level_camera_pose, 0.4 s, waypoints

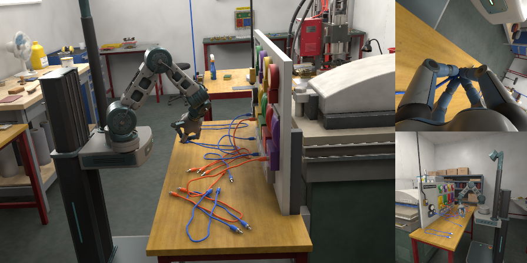R -110 638 1597, -35 78 52, 30 -44 85, 8, tips 0 -20 154, 9 0 157, 0 7 157, -17 0 154. Base. Camera 1522, -3 36 93, 100 7 0
R472659649465578552530456585008t500500500i500500500m500500500r500500500 B500500500

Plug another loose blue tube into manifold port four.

R476657640489579560565460564000t500523486i460500464m500461464r534498475
